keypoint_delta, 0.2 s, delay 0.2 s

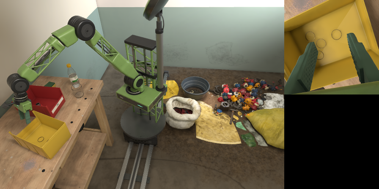R -749 863 766, -18 95 -26, -83 0 56, 50. Base. Camera 1948, -5 68 73, 100 8 0

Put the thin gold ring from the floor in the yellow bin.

done
